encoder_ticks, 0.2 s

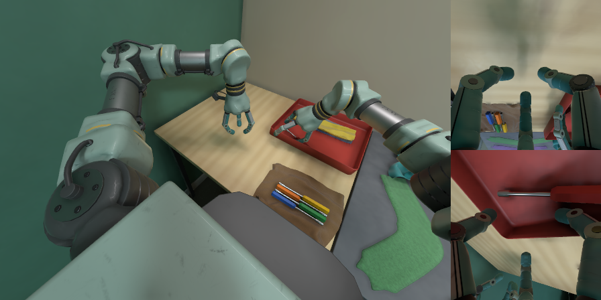R joints 88 -1 -90 54 -98 77 0, 598 147 46, 3 47 -88, -86 -43 -26, 90, tips 0 -53 147, 46 26 147, -46 27 147. L joints 102 60 -97 113 -112 100 56, 453 289 86, 5 -13 -99, 82 57 -4, 39, tips 0 28 147, 24 -14 147, -24 -14 146. Torso joints 251. Base. Camera 85 51 481, 49 41 -77, 64 -77 0
3048,2032,1029,2661,933,2924,2049,90,0,-53,147,46,26,147,-46,27,147,3208,2734,944,3332,776,3185,2687,39,0,28,147,24,-14,147,-24,-14,146,251,0,0,2048

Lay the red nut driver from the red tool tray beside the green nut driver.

3049,2047,1027,2678,933,2927,2050,90,0,-53,147,46,26,147,-46,27,147,3208,2735,944,3332,776,3185,2687,39,0,28,147,24,-14,147,-24,-14,146,251,0,0,2048
